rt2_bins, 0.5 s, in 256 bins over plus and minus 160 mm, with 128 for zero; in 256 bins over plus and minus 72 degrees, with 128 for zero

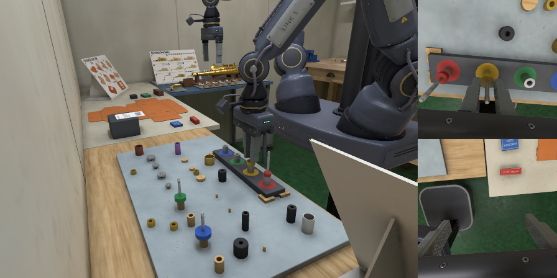R 275 -418 1086, 0 0 -100, 0 -100 0, 110. L 403 66 882, 0 0 -100, 1 -100 0, 20. Base. Camera 756 577 1174, -39 -85 -37, -90 43 -3

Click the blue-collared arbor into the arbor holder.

0 128 128 128 128 128 128 0 134 132 167 128 128 128 209 128 128 128
